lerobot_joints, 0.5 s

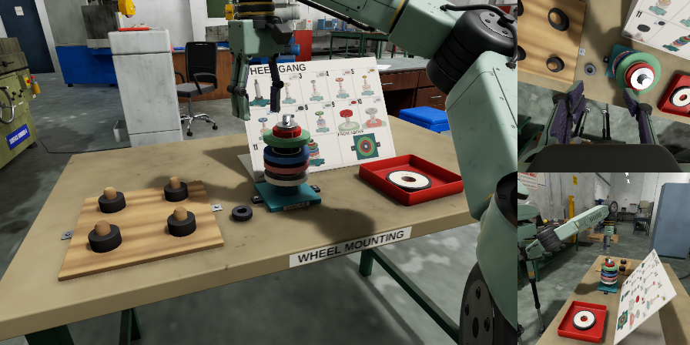R joints 48 114 -68 82 -68 113 -144, 727 -20 214, 0 0 -100, 12 -99 0, 65. Torso joints 544. Base. Camera 188 247 359, 81 -40 -42, -45 -89 -3
{"j1.pos": 48.2, "j2.pos": 113.6, "j3.pos": -68.4, "j4.pos": 82.3, "j5.pos": -67.5, "j6.pos": 112.7, "j7.pos": -143.9, "grip.pos": 54, "t1.pos": 543.7, "forward.pos": 0.0, "left.pos": 0.0, "turn_left.pos": 0.0}

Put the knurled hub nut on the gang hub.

{"j1.pos": 46.8, "j2.pos": 107.2, "j3.pos": -71.9, "j4.pos": 94.7, "j5.pos": -70.4, "j6.pos": 105.8, "j7.pos": -144.7, "grip.pos": 45, "t1.pos": 544.4, "forward.pos": 0.0, "left.pos": 0.0, "turn_left.pos": 0.0}
